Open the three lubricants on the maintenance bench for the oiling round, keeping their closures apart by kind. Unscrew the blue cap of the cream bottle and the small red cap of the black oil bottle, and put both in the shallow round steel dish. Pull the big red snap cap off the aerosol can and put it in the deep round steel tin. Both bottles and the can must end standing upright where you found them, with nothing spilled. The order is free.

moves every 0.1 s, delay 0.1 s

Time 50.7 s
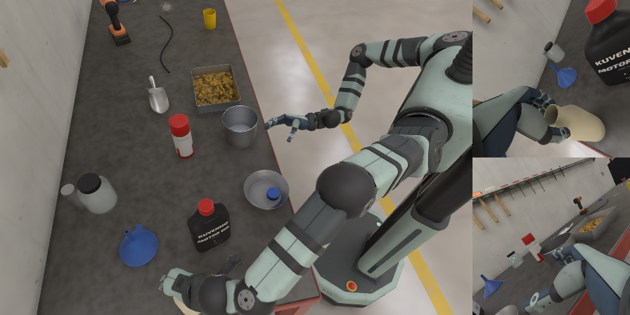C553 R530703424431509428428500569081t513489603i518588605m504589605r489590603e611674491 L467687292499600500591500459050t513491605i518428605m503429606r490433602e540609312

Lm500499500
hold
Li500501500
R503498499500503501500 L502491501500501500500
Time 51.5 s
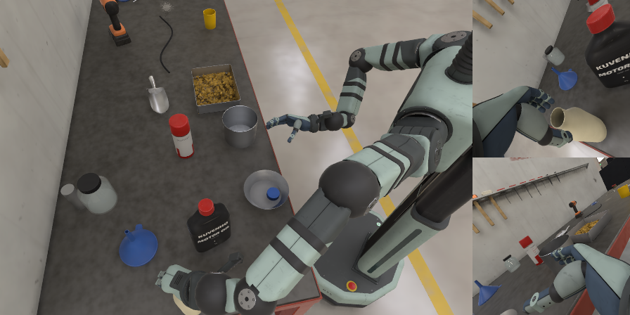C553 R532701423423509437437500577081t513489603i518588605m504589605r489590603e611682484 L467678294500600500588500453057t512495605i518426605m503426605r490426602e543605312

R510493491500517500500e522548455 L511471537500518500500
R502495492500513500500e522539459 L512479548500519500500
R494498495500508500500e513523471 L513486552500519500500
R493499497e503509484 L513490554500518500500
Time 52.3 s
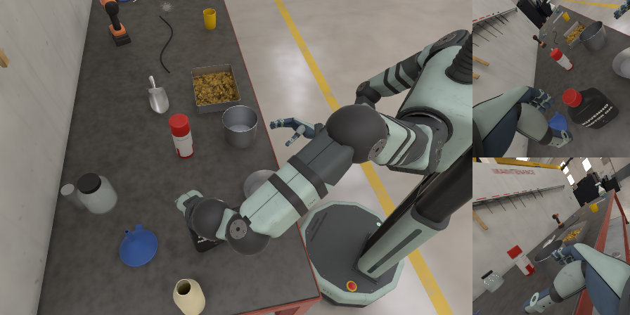C553 R532699420411509456456500590081t513489603i518588605m504589605r489590603e619697468 L474665329499600500556500417057t512495605i518426605m503426605r490426602e543591329

L506506518500506500500
L503506508501503500500
hold
L502500500
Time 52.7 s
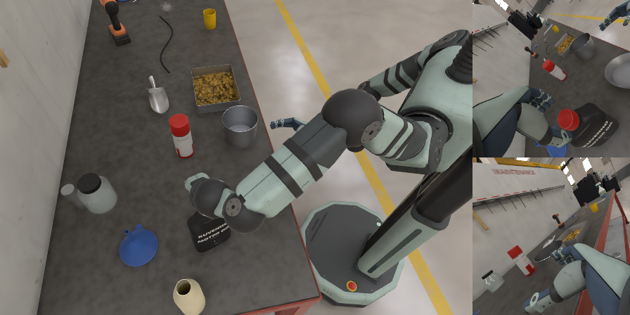C553 R532699420411509456456500590081t513489603i518588605m504589605r489590603e619697468 L477666338499600500546500411057t512495605i518426605m503426605r490426602e541590334

hold
hold
hold
hold
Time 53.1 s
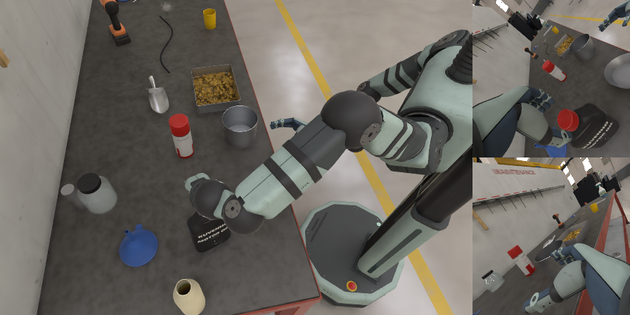C553 R532699420411509456456500590081t513489603i518588605m504589605r489590603e619697468 L477666338499600500546501411057t512495605i518426605m503426605r490426602e541590333

hold
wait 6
L503504500
L503509501
L503514501
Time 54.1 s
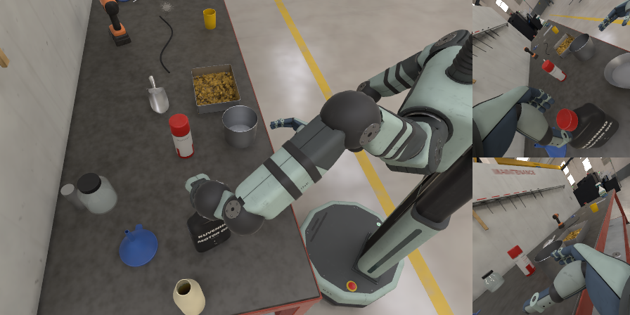C553 R532699420411509456456500590081t513489603i518588605m504589605r489590603e619697468 L477667338499600500546501411057t512495605i518426605m503426605r490426602e541590334

L502515501500500500500
L502514500
L502511500
L502506501
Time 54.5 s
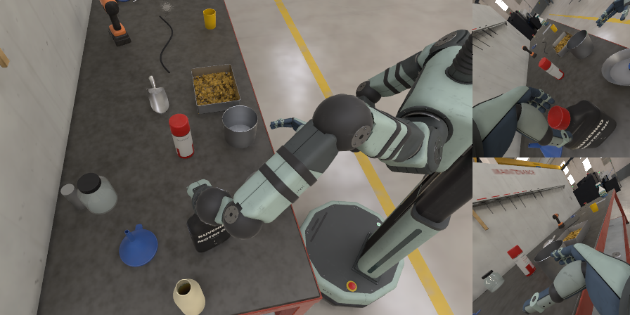C553 R532699420411509456456500590081t513489603i518588605m504589605r489590603e619697468 L477674338500600500546500411057t512495605i518426605m503426605r490426602e539593334

L502501501
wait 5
Lt500499500i500501500m500501500r500501500
Lt500496500i500505500m500505500r500504500
Lt500495500r500505500
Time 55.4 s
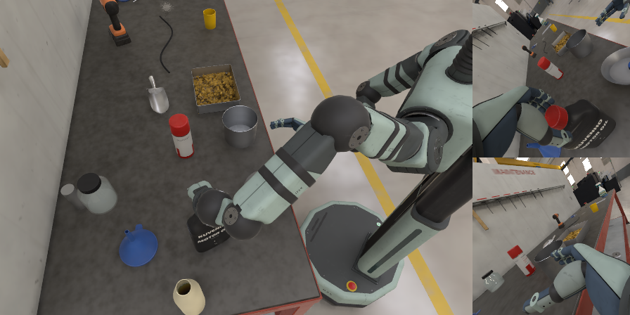C553 R532699420411509456456500590081t513489603i518588605m504589605r489590603e619697468 L477675338500600500546500411056t512495605i518427605m503427605r490426602e538593334

Lt500495500i500505500m500505500r500505500
Lt500496500i500505500m500505500r500505500
Lt500496500i500505500m500505500r500505500
Lt500496500i500505500m500505500r500505500
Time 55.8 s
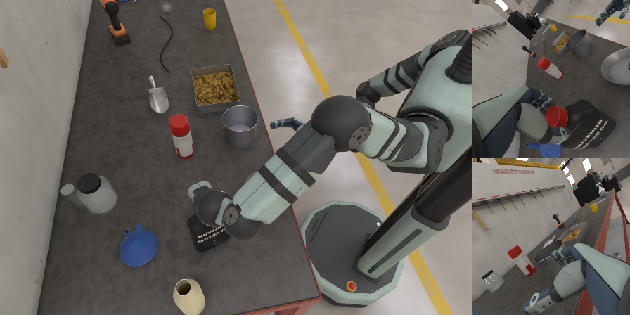C553 R532699420411509456456500590081t513489603i518588605m504589605r489590603e619697468 L477675338500600500546500411044t513490605i518433605m503433605r490433602e538593334

Lt500496500i500505500m500501500r500505500
Lt500496500i500505500m500499500r500505500
Lt500496500i500505500r500505500
Lt500496500i500499500r500505500
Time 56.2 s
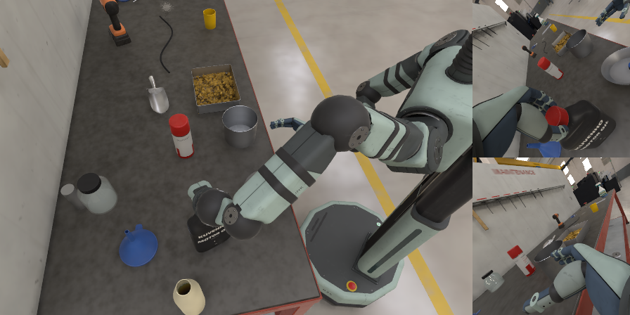C553 R532699420411509456456500590081t513489603i518588605m504589605r489590603e619697468 L477675338500600500546500411037t513485605i518438606m503434605r490439602e538593334

Lt500498500i500502500m500501500
Lt501488498i500508498m500505499
Lt502479494i499516496m500508498
Lt502474492i499518495m500508498
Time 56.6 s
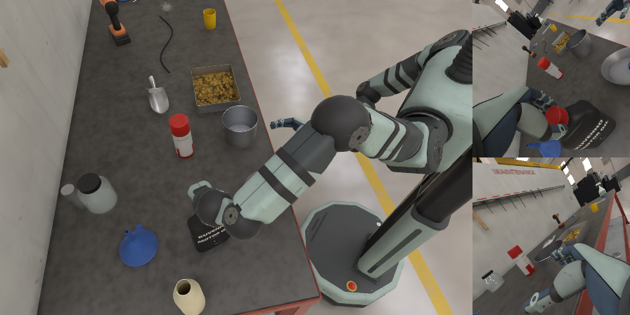C553 R532699420411509456456500590081t513489603i518588605m504589605r489590603e619697468 L477675338500600500546500411033t513483604i518439605m503436605r490442602e538593334

Lt502477493i499516496
Lt502480494r500503499
hold
hold
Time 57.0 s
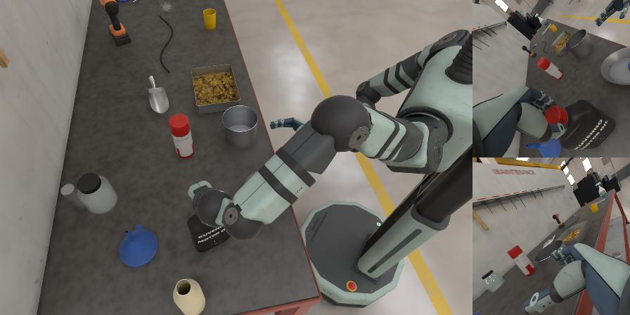C553 R532699420411509456456500590081t513489603i518588605m504589605r489590603e619697468 L477675338500600500546500411032t513482604i518439605m503436605r490443602e538593334

hold
hold
hold
hold
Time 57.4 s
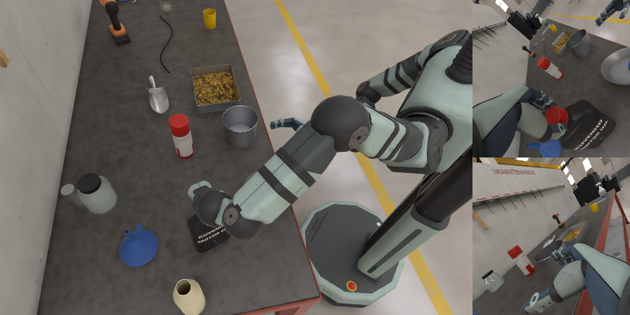C553 R532699420411509456456500590081t513489603i518588605m504589605r489590603e619697468 L477675338500600500546500411032t513482604i518439605m503436605r490444602e538593334

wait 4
L502498501
L502492505
L502487511
L503487527t501478494
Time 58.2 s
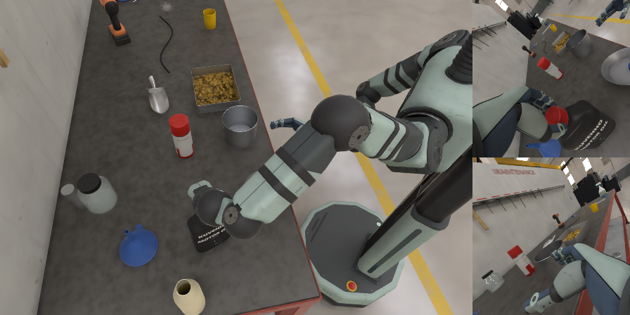C553 R532699420411509456456500590081t513489603i518588605m504589605r489590603e619697468 L477675338500600500546500411032t513482604i518439605m503436605r490444602e539592335

L505489542t501475492i499518495m501508498r500502500
L506492551t502472491i499519495m501509498
L505495552t502470490i499520494r500503499
L506497550500501500500
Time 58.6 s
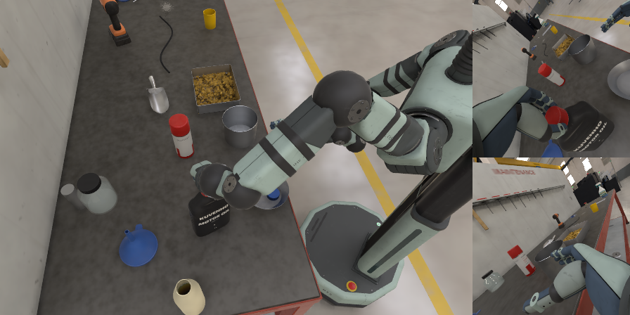C553 R532699420411509456456500590081t513489603i518588605m504589605r489590603e619697468 L478672353500600500546500411032t513482604i517439605m503437605r490444602e540587346

L507497550r500503499
L509497549
L511497550
L515496550
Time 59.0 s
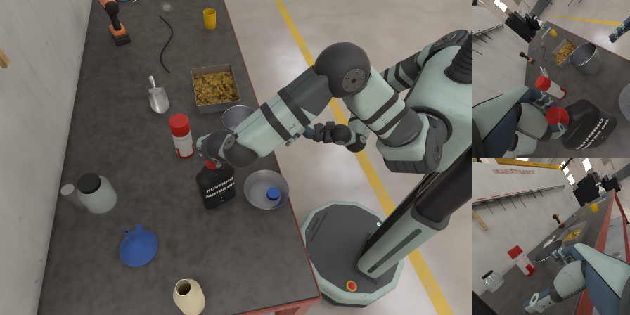C553 R532699420411509456456500590081t513489603i518588605m504589605r489590603e619697468 L480672374500600500545500411031t513482604i517439605m504437605r489445602e542584359

L518496548
L524496545500501501500
L529497541
L535497534
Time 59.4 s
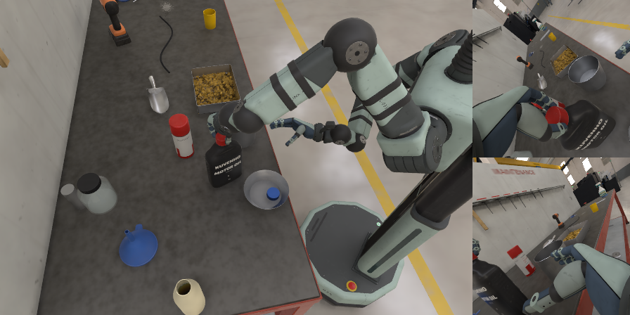C553 R532699420411509456456500590081t513489603i518588605m504589605r489590603e619698468 L487672395500600500544500410031t513482604i517439605m504437605r489445602e548582372

L539497527
L536497517
L531497511
L523498507
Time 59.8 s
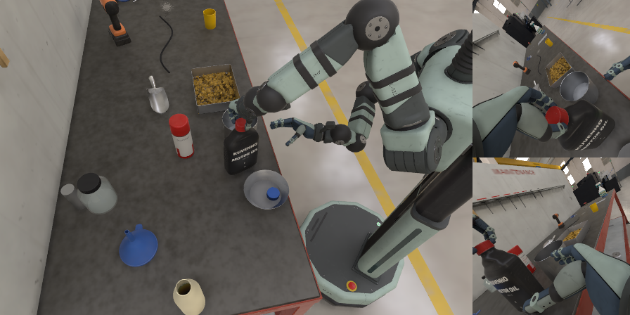C553 R532699420411509456456500590081t513489603i518588605m504589605r489590603e619698468 L501672406499600500544500410031t513482604i517439605m503437605r489445602e559578381

L517499506
L511503504
L508506502500501500500
L505505500
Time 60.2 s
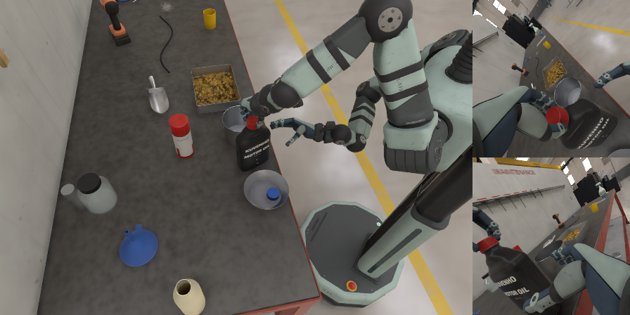C553 R532699420411509456456500590081t513489603i518588605m504589605r489590603e619698468 L509673409500600500544500410031t513482604i517439605m504437605r489445602e564576384

L503500500
hold
hold
hold
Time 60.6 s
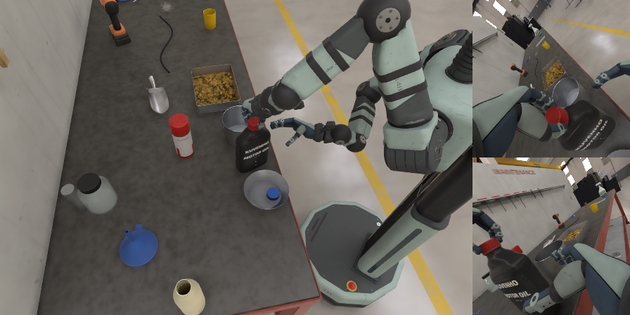C553 R532699420411509456456500590081t513489603i518588605m504589605r489590603e619697468 L509675409499600500544500410031t513482604i517439605m503437605r489445602e563577385

hold
Lt501470489i500520494m500509497r501502500
hold
L502497500
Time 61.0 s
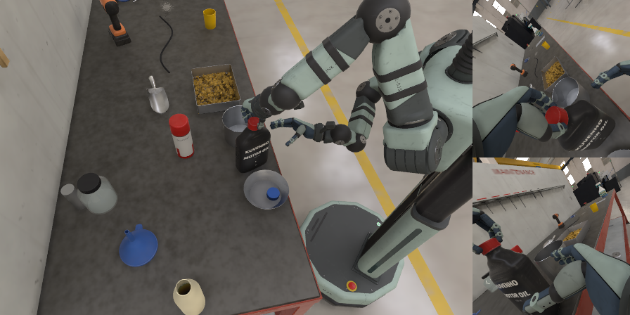C553 R532699420411509456456500590081t513489603i518588605m504589605r489590603e619697468 L509675409500600500543500410031t513482604i517439605m503437605r489445602e563577385

hold
hold
hold
L502497500
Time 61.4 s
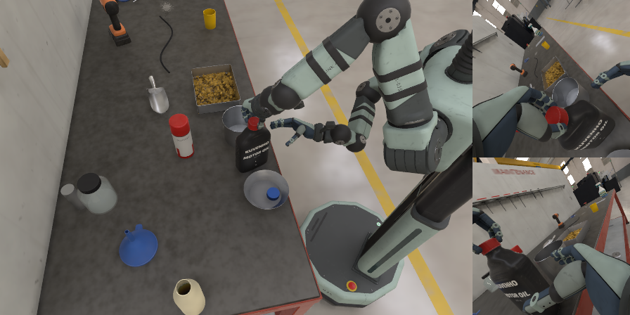C553 R532699420411509456456500590081t513489603i518588605m504589605r489590603e619698468 L509675409500600500543500410031t512482604i518440605m503437605r490444602e563577385

hold
hold
hold
L502497500
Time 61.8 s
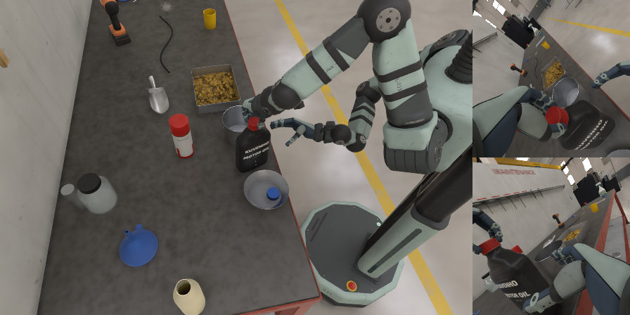C553 R532699420411509456456500590081t513489603i518588605m504589605r489590603e619698468 L510674409500600500543500410031t512482604i518440605m503437605r490444602e563577385

hold
hold
hold
R495496497e500502496 Lt501476493i499516496m500507498r500501500
